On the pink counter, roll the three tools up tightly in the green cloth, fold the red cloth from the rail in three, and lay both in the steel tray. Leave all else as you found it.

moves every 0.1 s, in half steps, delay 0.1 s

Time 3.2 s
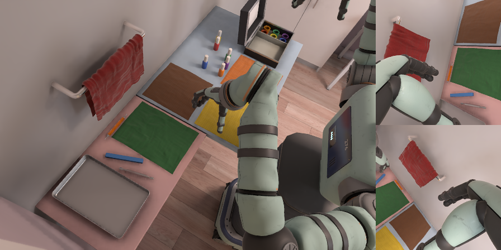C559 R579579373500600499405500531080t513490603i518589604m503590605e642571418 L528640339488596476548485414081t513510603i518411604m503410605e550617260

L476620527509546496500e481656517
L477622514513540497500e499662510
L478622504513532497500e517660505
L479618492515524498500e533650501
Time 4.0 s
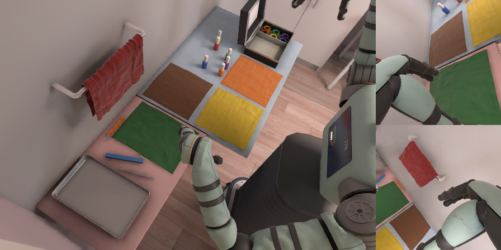C559 R579579373500600499405500531080t513490603i518589604m503590605e642571418 L518693341486599501505501400081t513510603i518411604m503410605e554680263

L497574466504498501500e550564493
L500558471502498501500e541546495
L501536480e528528497
L503516490
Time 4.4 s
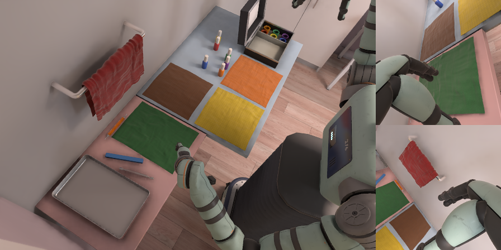C559 R579578373500600499405500531080t513490603i518589604m503590605e642571418 L517708334486599504506505400081t513510603i518411604m503410605e566695261

hold
hold
hold
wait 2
L504494499
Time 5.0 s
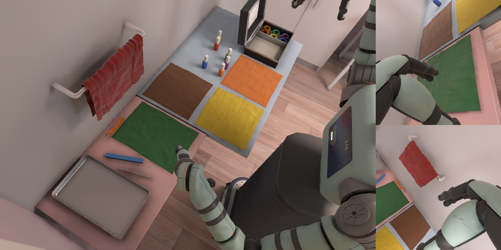C559 R579579373500600499405500531080t513490603i518589604m503590605e642571418 L517710333486599503506504400081t513510603i518411604m503410605e567697261

hold
L502494501
hold
hold
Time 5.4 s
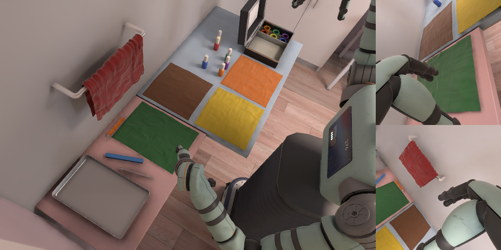C559 R579579373500600499405500531080t513490603i518589604m503590605e642571418 L517709333486599503506504400081t513510603i518411604m503410605e567697261

hold
R501500498
R493504496496500499500
R480514490490500497500
R467526483484502498500e474510505
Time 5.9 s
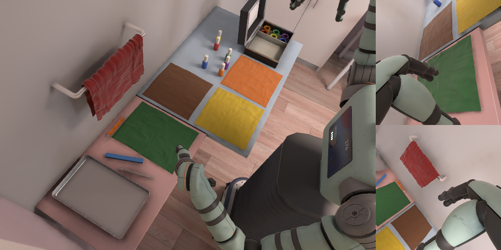C559 R578580372501600497405501531080t513490603i518589604m503590605e641571418 L517709333486599503506504400081t513510603i518411604m503410605e567697261

R453538476476502497500e467514507 L502498501
R445548466466504495500e455522512
R440558456457506492500e444530516
R434566446445510489500e438538520
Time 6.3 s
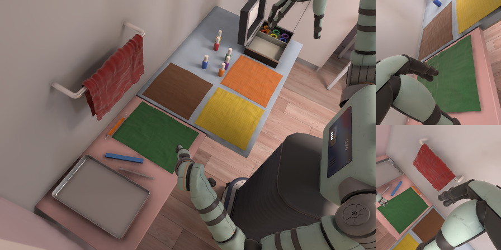C559 R569588366504598481406510532080t513490603i518589604m503590605e634574419 L517709333486599503506504400081t513510603i518411604m503410605e567697261

R433572436432516483500e433548523
R435574428420522474500e428560526
R438570425408530464500e425574529
R437562427399540453500e429584532
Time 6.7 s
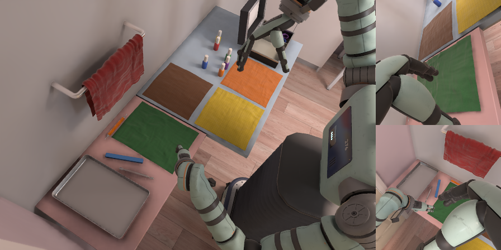C559 R552605349512571430415544530080t513490603i518589604m503590605e619584423 L517709333486599503506504400081t513510603i518411604m503410605e567697261

R437554437390548438500e429596530
R431546456384556424500e437608532
R420544480380564410500e445620533
R413550505376566399500e455626529
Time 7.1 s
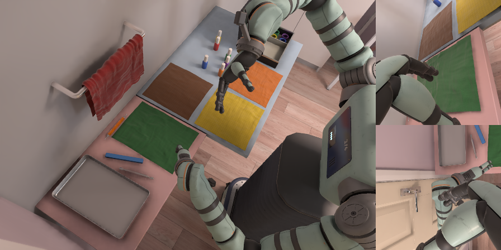C559 R536614335493493400459591497080t513490603i518589604m503590605e605603429 L517709333486599503506504400081t513510603i518411604m503410605e567697261

R410562531374566392500e468630526
R411580552376566387500e476632518
R420596565378562387500
R435610569377560391500e493630502
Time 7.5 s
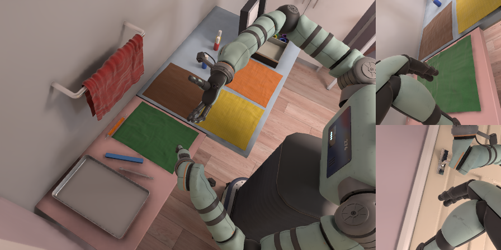C559 R514628344425455452511563423080t513490603i518589604m503590605e597630434 L517709333486599503506504400081t513510603i518411604m503410605e567697261

R452624570379558396500e501622496
R470630564383556405500e508614492
R488634559389556415500e512606487
R503632555397556424500e519598484
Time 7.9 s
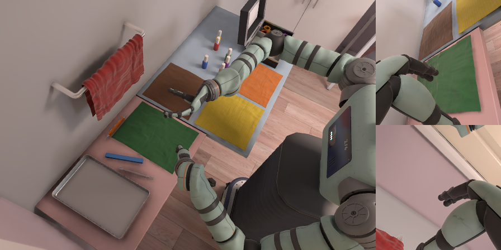C559 R503657361401512510487476404080t513490603i518589604m503590605e597655434 L517709333486599503506504400081t513510603i518411604m503410605e567697261

R518628547405554432500e524590482
R531622540415554441500e526580482
R538610534425552448500e524570482
R541596526438548456500e524560482
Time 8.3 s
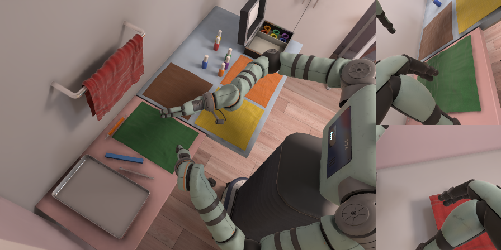C559 R508687371429568517434443451080t513490603i518589604m503590605e602675431 L517709333486599503506504400081t513510603i518411604m503410605e567697261

R540582519448544463500e522550481
R537566515459538470500e519540483
R532552511469530477500e516532486
R525536507480522484500e511522491
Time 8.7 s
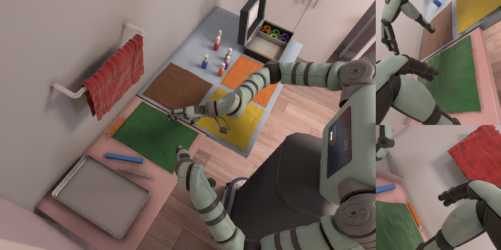C559 R517705375454588506411454495080t513490603i518589604m503590605e608686428 L517709333486599503506504400081t513510603i518411604m503410605e567697261

R515520504488512490500
R508506502495506495500
hold
R502496501500500500500
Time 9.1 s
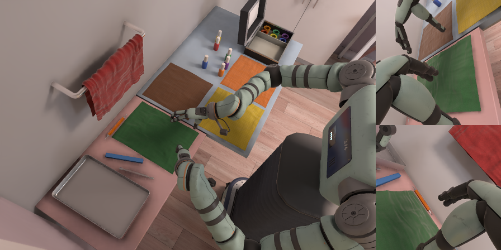C559 R519710375461592503408460506080t513490603i518589604m503590605e610690427 L517709333486599503506504400081t513510603i518411604m503410605e567697261

hold
hold
B504504497
B512512490
B522522481
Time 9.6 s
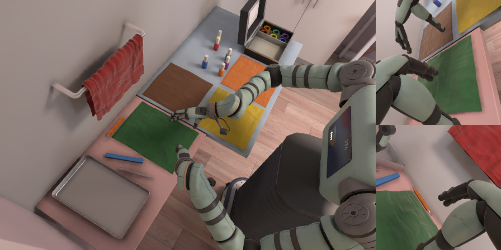C559 R519709376460592502409460507080t513490603i518589604m503590605e609690426 L516709334486599503505504400081t513510603i518411604m503410605e566697261

B531531474
B538538469
B541541466
B541539466
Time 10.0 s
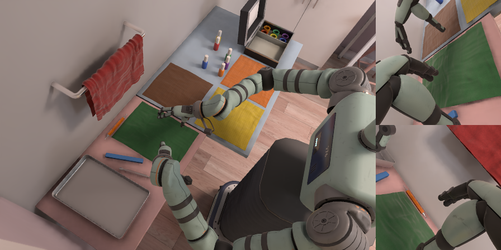C559 R504710378461592506409460514080t513490603i518589604m503590605e600689421 L498709336486599505497504400081t513510603i518411604m503410605e546697260

B537536469
B530529475
B521520482
B510510491
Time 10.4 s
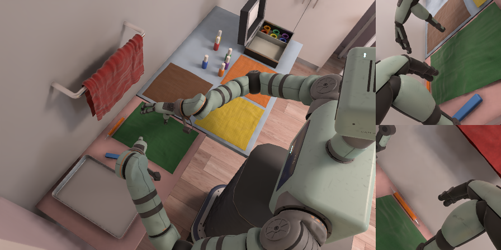C559 R490710381462592510411461522080t513490603i518589604m503590605e590690416 L480710340487599506488504401081t513510603i518411604m503410605e520697260

B508503498
B517501501
B528501501
B530501500
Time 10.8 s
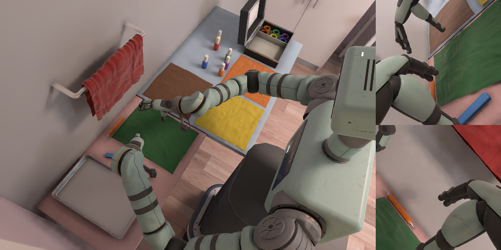C559 R487708383461591510411459523080t513490603i518589604m503590605e585690417 L477708342486599506487504401081t513510603i518411604m503410605e512697262

B522501500
hold
hold
hold
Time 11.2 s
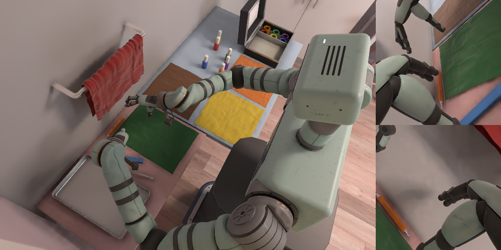C559 R476711388462592509411461523080t513490603i518589604m503590605e576690421 L466710347488599505487504401081t513510603i518411604m503410605e504697266

hold
hold
hold
hold
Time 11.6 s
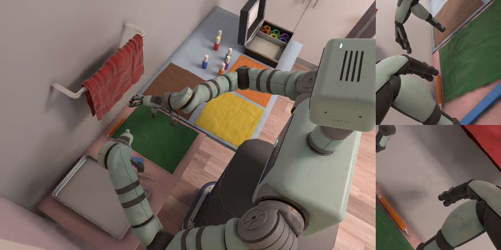C559 R479710387461592510411460523080t513490603i518589604m503590605e577689421 L468709346487599506487504401081t513510603i518411604m503410605e504697266

hold
hold
hold
Rt502509501i500497501m500490500
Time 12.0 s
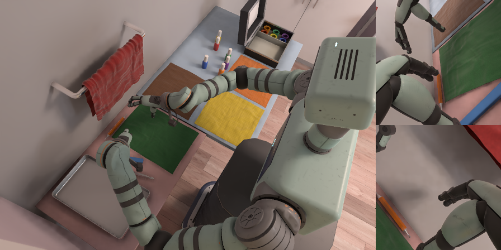C559 R479709387461592510411460523080t513490603i518589604m503590605e577690421 L468709346487599506487504401081t513510603i518411604m503410605e504697266

Rt503519502m500487500
Rt504531502i500497501
Rt504537498i500497500
Rt504536494
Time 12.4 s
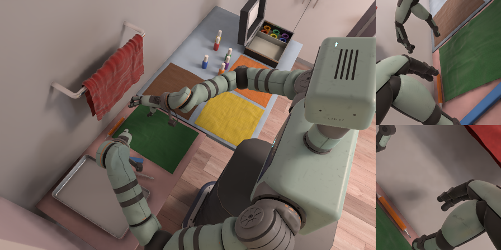C559 R478710387462592510411460523057t516512606i518586605m503578605e577690421 L468709346487599506487504401081t513510603i518411604m503410605e504697266

Rt504531491i500498500
hold
hold
hold
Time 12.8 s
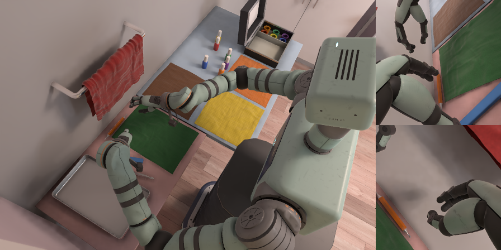C559 R478710387461592510411460523021t520547598i518583605m503577605e577690421 L468709346487599506487504401081t513510603i518411604m503410605e504697266

Rt500502499
hold
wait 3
R504494499
hold
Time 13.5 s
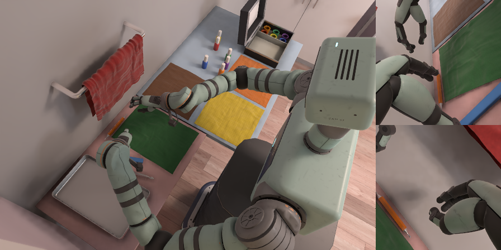C559 R478710387462592510411460523018t520549597i518583605m503577605e577690421 L468709346487599506487504401081t513510603i518411604m503410605e504697266

hold
hold
R494504498500502500500 L502502501t500495501i500505501m500506500
R487512494500506500500 L499510502t500489501i500511501m500511500
R477522492500510500500 L498520501t500489501i500512501m500512500
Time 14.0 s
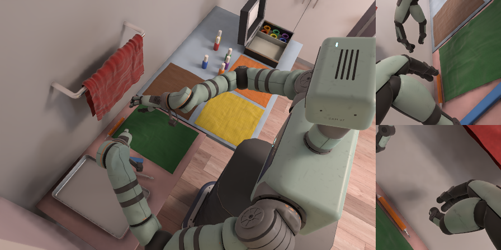C559 R478710387462592510411460523018t520549597i518583605m503577605e576690420 L468710346487599506487504401081t513509604i518412605m503412605e504697266

R468530489500512500500 L497528503t500488500i500511500m500512500
R462536487502514501500 L496532505t500489500i500510500m500511500
R460540487501516502500 L496534505500498500500t500489500i500506500m500504500
R461540485499516502500 L499534504t500499500i500501500m500501500
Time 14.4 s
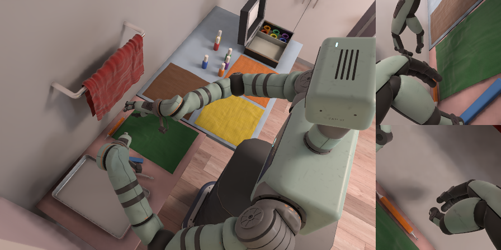C559 R471717385463592513413461531018t520549597i518583605m503577605e571692412 L467716347487599506487504401055t513495605i518427606m503427605e506699267

R463540485500516500500 L499534504t500498500i500502500m500501500
R464538488500514500500 L496532505t501482498i500512499m500508499
R465534490499514502500 L496530505t500499500i500502500m500502500
R475524491501510502500 L499522504m500501500
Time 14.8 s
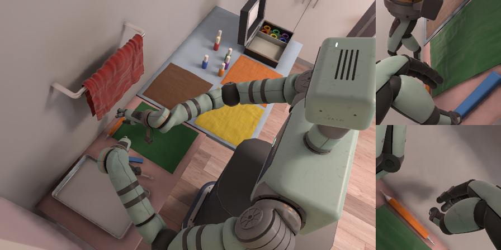C559 R462726382465592518418461541018t520549597i518583605m503577605e564693400 L466724348487599506488504401043t513488605i518433606m504430605e509702268

R487512494501506502500 L501512502501498502500
R496504499
L502498501500500500500
R502496501500500500500
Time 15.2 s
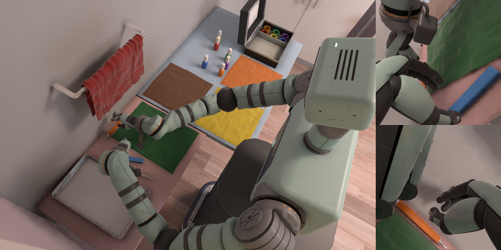C559 R458731381465591520420460545018t520549597i518583605m503577605e560692394 L465728348486599506489505401045t513489605i518432606m504432605e510703269

hold
hold
hold
R503504505500498500500e496492507 L502504501t500495500i500505500m500505500e506506508
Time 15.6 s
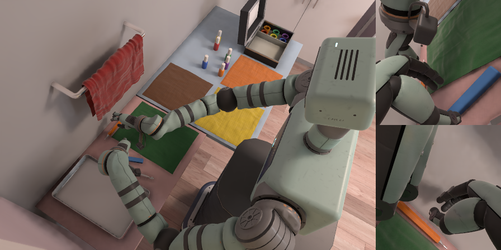C559 R458731381465592520420460545018t520549597i518583605m503577605e560691394 L465728349487599506488505401046t513490605i518432606m504432605e510703269

R502514509500496500500 L501516502
R501522511498494499500 L501528504t500495500i500505500m500505500
R501528511498494499500 L501534502t500495500i500503500m500501500
R502528507 L502532501t501483497i500511498m500505499
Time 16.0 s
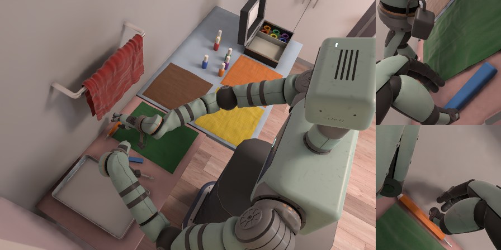C559 R458735383465592518419460543018t520549597i518583605m503577605e560691395 L465733349487599506488504401036t513485605i518437606m504437605e512704270

R503524503 L502526501t500496499i500503499m500502500
R502516501 L502518501t500503500i500498500m500500501
R502510499 L502508501m500498501
L502500501
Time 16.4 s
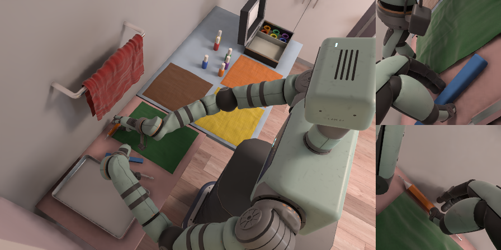C559 R457740383465592518418460542018t520549597i518583605m503577605e560691394 L465739349487599506488505401029t513480604i518440605m504438605e514706271

hold
hold
L502500499
hold
L504502501
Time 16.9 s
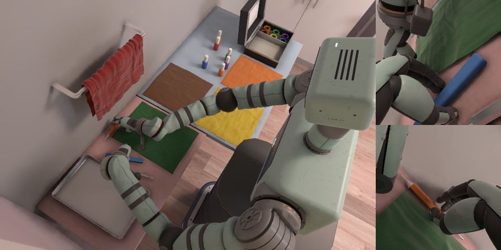C559 R458741383465592518418460542018t520549597i518583605m503577605e560692393 L465739349487599506488505401033t513484604i518438605m504437606e514706271

Lt500501500
L502504501
hold
hold
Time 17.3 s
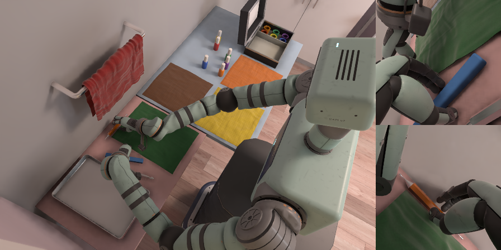C559 R458741383465592518418460542018t520549597i518583605m503577605e560692393 L465739349486599506488504401034t512484604i518438605m504437606e514706271

R499504504 L502502499
R496508505 L502500499t501500501
hold
hold
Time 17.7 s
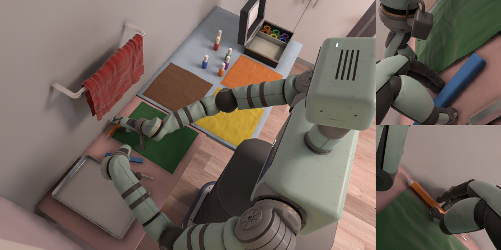C559 R457742384465592518418460542018t520549597i518583605m503577605e559691393 L465739349487599506488504401034t512484604i518438605m504437606e514706271

R502498501
hold
hold
Lt501497500i500503500m500504500
Lt501494500i500505500m500506500
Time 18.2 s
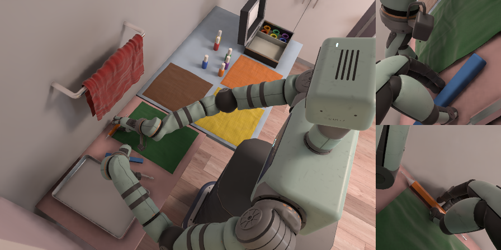C559 R457742384465592518418460542018t520549597i518583605m503577605e559691392 L465739349487599506488504401033t512484605i518438605m504437606e514706271

L502500501i500505500
Lt500494500i500505500m500506500
Lt500494500i500505500m500506500
Lt500494500i500505500m500506500
